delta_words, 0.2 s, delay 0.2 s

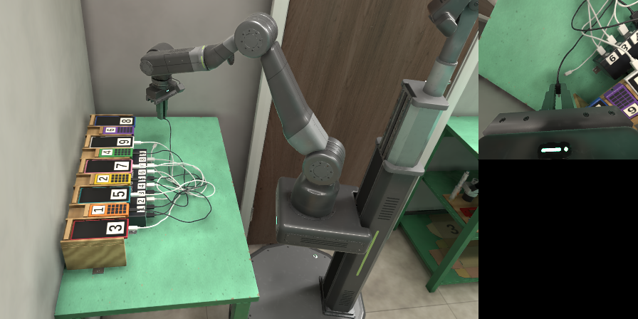R -197 767 1227, 0 100 0, -54 0 -84, 10. Camera 895, 7 61 79, 99 -11 0

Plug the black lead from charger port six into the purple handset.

R left 3 up 11 near 48 ccw 30 close 10
